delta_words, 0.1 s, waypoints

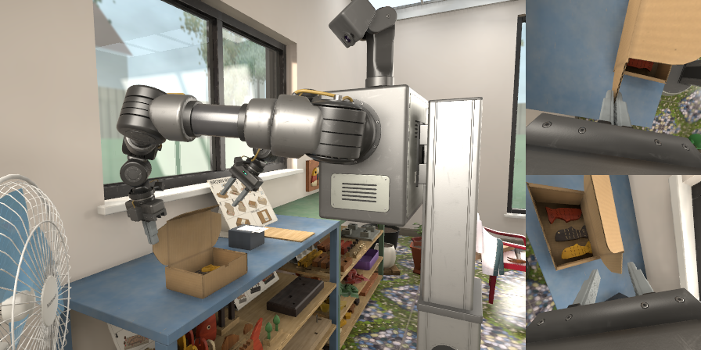R -118 195 1202, -62 78 9, -69 -60 41, 50. L -322 280 993, 12 97 19, 86 0 -52, 2. Base. Camera 447, 0 10 100, 100 1 0

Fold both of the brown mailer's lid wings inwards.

R left 18 down 20 away 50 tipnear 13 cw 1 tipright 23 L left 1 down 1 tipaway 0 close 2 B500500500
